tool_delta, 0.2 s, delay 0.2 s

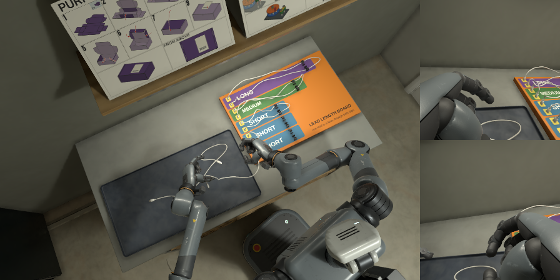R 61 1288 326, -69 71 -13, -14 5 99, 6, tips 17 30 107, 25 62 109, 6 44 75, -13 40 67. L -89 1342 282, 62 71 34, 50 -2 -86, 54, tips 17 1 124, 28 -94 125, 6 -44 75, -13 -40 67. Base. Camera 1508, -5 96 29, 100 5 0

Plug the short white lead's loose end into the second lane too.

R530448540492507513501t500500500i500500500m500500500r500500500 L503491500503511501500t500500500i500500500m500500500r500500500 B500500500
